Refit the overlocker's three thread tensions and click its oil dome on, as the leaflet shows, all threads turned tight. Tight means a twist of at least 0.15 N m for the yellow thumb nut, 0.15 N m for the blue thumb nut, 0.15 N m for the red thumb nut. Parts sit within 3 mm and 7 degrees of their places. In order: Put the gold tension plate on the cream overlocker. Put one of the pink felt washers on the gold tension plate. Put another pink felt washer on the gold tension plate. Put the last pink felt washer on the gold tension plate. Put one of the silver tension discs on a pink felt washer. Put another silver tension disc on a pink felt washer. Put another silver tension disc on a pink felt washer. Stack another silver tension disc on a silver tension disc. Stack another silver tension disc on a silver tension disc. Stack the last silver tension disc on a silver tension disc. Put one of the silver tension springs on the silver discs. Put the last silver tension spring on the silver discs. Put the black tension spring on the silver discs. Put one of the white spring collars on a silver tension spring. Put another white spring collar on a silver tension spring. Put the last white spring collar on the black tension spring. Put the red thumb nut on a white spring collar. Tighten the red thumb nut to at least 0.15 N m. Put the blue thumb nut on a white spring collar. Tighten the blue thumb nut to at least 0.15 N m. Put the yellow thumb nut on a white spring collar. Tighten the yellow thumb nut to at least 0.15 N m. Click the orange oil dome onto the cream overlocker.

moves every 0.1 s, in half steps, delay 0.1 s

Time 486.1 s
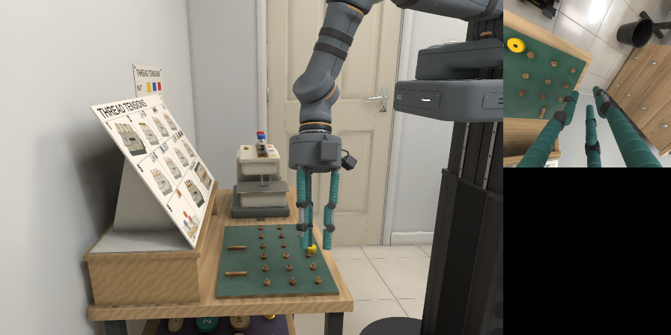C515 R527575388492593465594495467035e560453416

R505520539517514497500
R500518546515522496500
R500516550514528493500
R502514554514534490500
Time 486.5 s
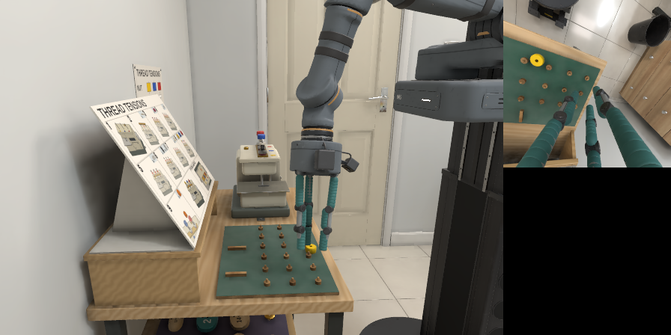C515 R527579398491597477588497453035e557453417

R502514554514538490500
R505512554513538492500
R507508553513536492500
R510506550511534491500
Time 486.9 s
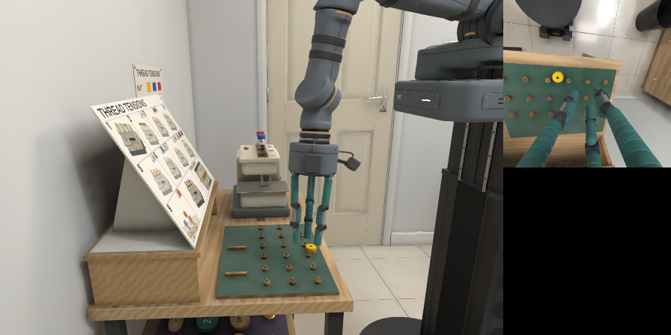C515 R528581409493599488572497430035e551451419

R510506546510532492500
R511506541510528492500
R513504535509524494500e472494510
R511502529508522496500
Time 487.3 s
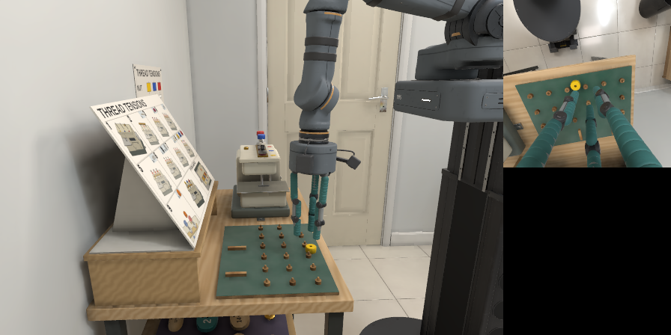C515 R530583418496600496554499416035e545450422

R512502525508518496500e365494503
R509502518505512496500e487500505
R509502518505512496500e365496503
R504502512502508497500e372496500
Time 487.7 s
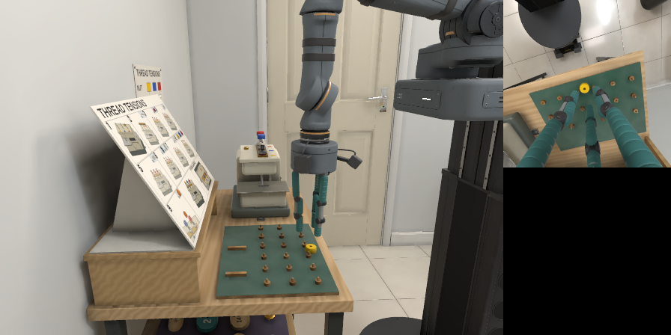C515 R532583422499600500546501411035e543450423

Re376496498
Re376496498
Re376496498
Re376496498
Re376496498
R503500507e376496498
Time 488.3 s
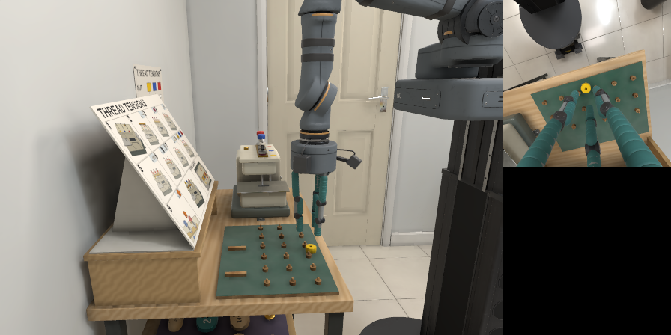C515 R532583422499600500546501411035e543450423

Re376496498
hold
hold
R503514507501502498500
R506528506501500498500
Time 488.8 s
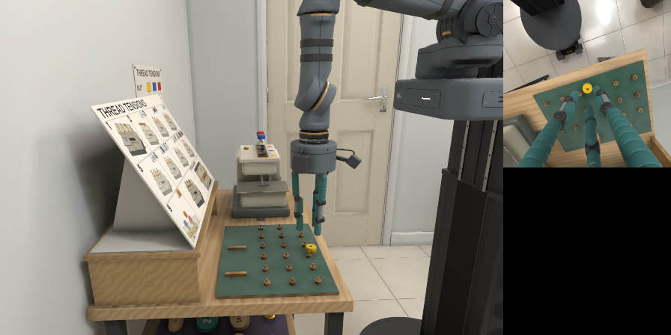C515 R533584424500600501544501410035e542451423

R505536503501500498500
R502536501
R500536500
R498534499
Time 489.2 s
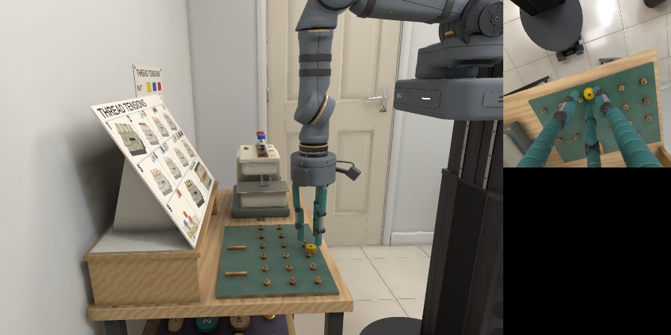C515 R533592424501600501544501410035e541459424

R498528499
R499518502
R500508500
R500502500
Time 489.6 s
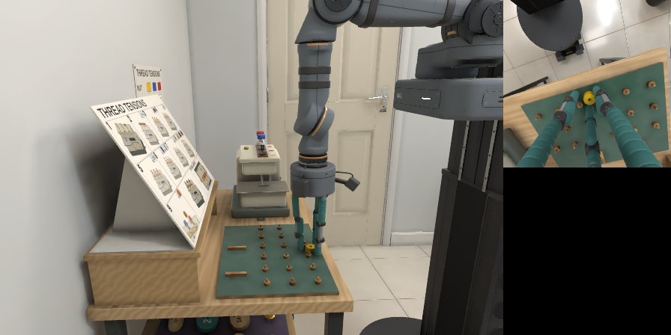C515 R533596424501600501544501410035e541463424

hold
R500500500500500500482
hold
hold
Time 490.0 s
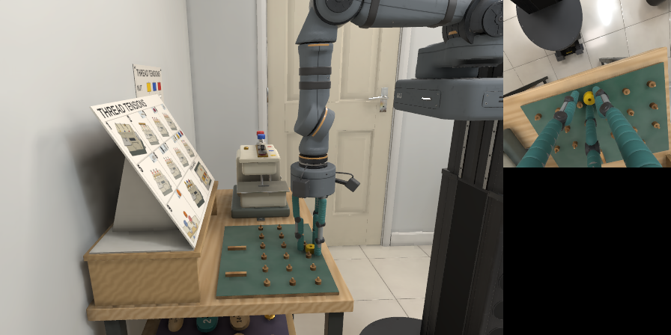C515 R533596424501600501544501410029e541463424

hold
hold
hold
hold
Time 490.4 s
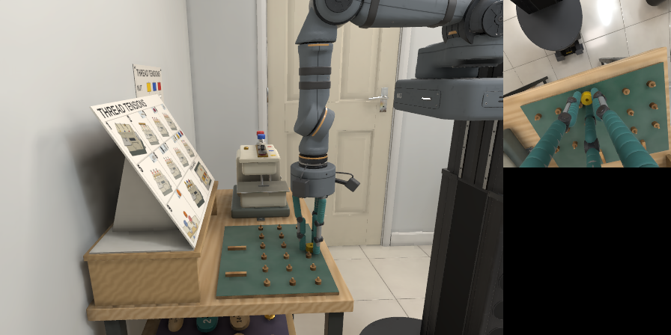C515 R533596424500600501544501410024e542463424

hold
hold
R500500500500500500490
hold
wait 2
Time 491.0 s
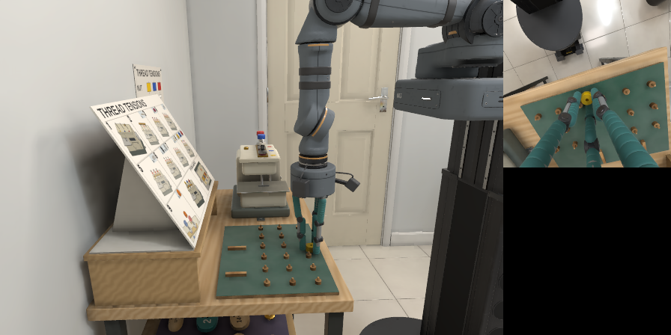C515 R533596424500600501544501410024e541463424

hold
R500486500
R499468502501500498500
R498444511508500496500
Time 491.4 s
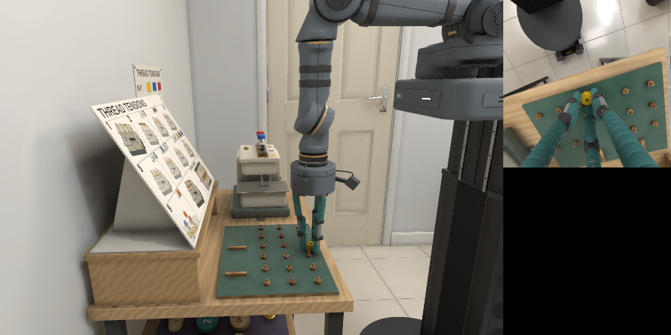C515 R533593424501600501544501410024e541460423

R494426523516500494500
R488420543520500492500
R483422561518500491500
R482422570510502492500
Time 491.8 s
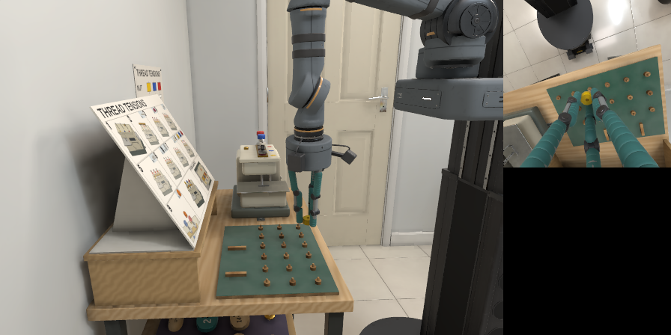C515 R531576432504599514545510411024e533444423

R482422570
R482422570501500498500
R481424567500496500500
R485436558497478498500
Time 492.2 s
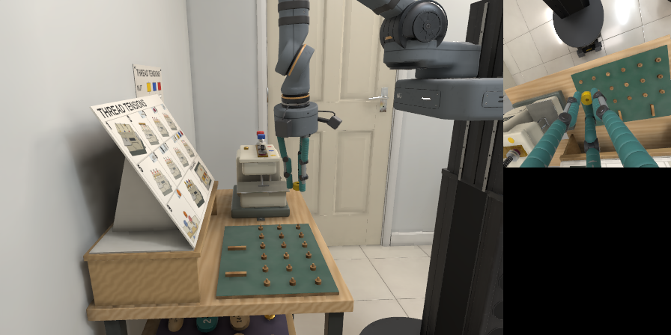C515 R526559446505599515545511412024e531427436

R487450547493456496500
R486452542492446494500
R487448544492440494500
R482442551491434496500
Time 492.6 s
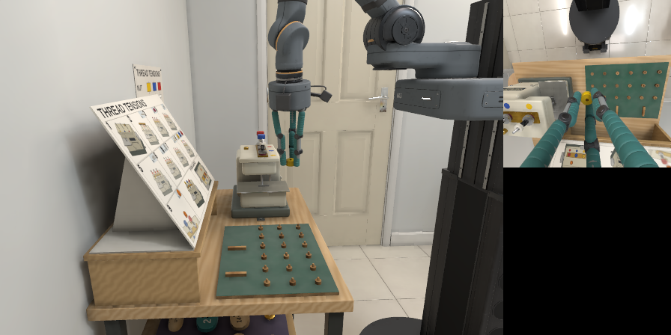C515 R523547456504599512575505434024e539417449

R480440559489428495500e549466584
R474444567489422495500e546476599
R469454578488416497500e538486601
R463470586488414499500
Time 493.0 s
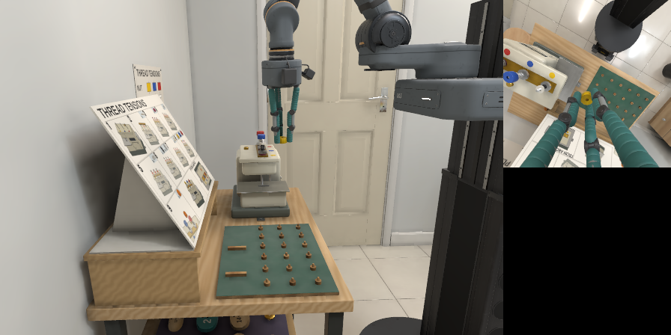C515 R518535470502600505599499485024e549411468

R458484590490412500500
R458498590494412501500
R461506582499422502500
R471510560502454501500
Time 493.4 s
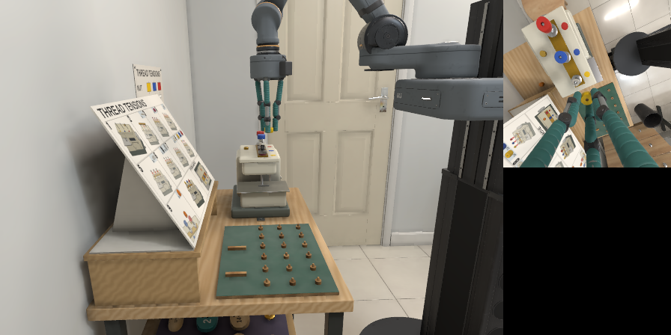C515 R510534488501600500589499546024e548415484

R484512535
R493514514
R497512505
hold
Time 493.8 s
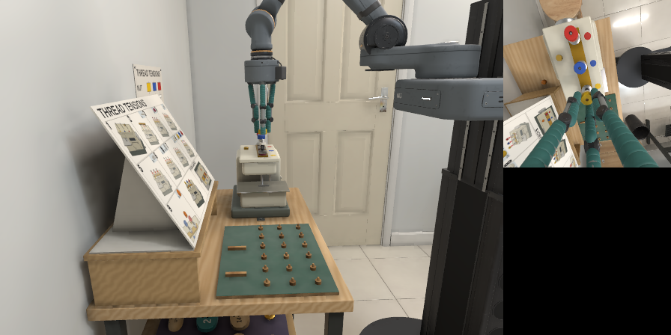C515 R507537493501600501585499552024e545417487

R500502500
hold
hold
hold
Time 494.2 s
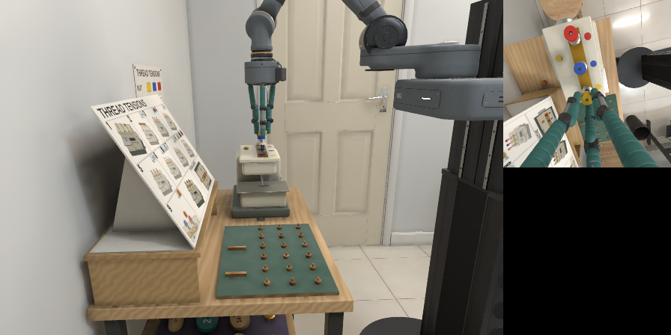C515 R507537493500600501586499552024e545417487

R499506497
R499510494497500501500
R500510493497502501500
R502510494499508502500
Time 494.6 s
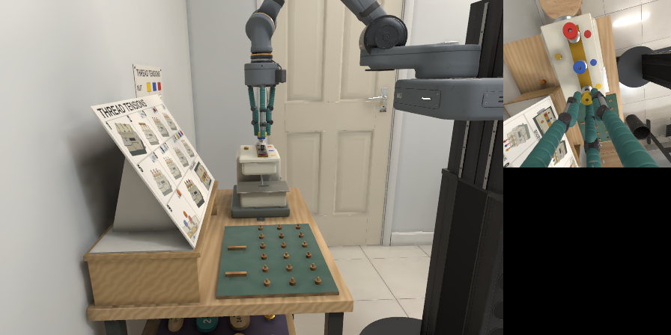C515 R507538492500600500586500551024e544418487

R501510496500518500500
R498510499500526500500
R497512501500524500500
R500512500500518500500
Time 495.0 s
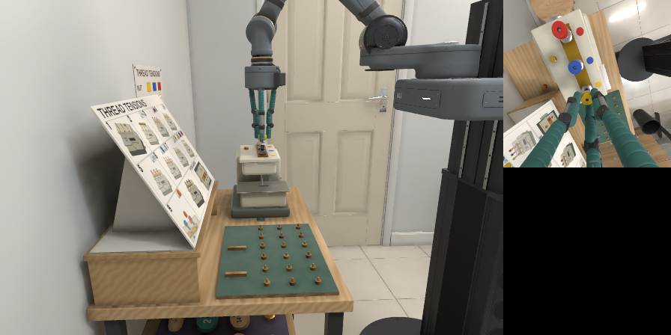C515 R507541492500600500593500537024e542419487

R500508500500510500500
R502504501
hold
hold
R502504501500544500500
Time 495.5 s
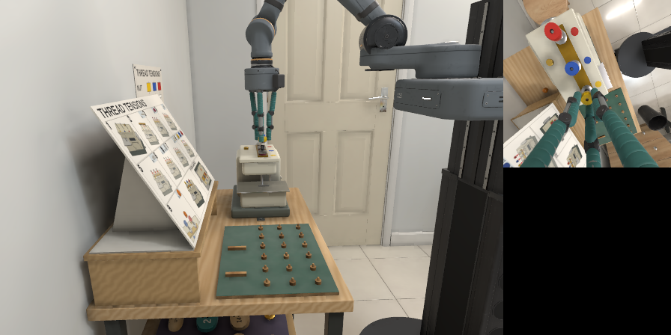C515 R507541491500600500594500533024e542419487

R502504501500588500500
R502504501500604500500
R502504501500606500500
R502504501498606499500
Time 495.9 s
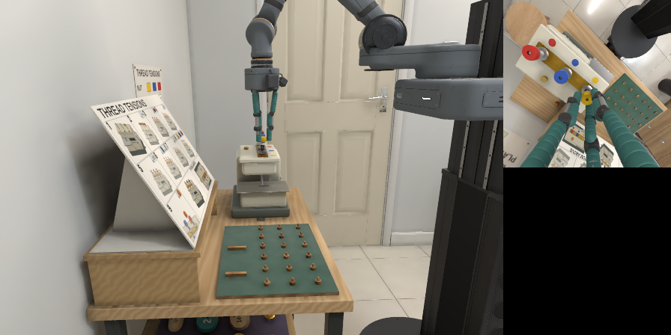C515 R507541491500600500596500474024e541419485

R502504501498606499500
R502504501500606500500
R502504501498606499500
R502504501498606499500
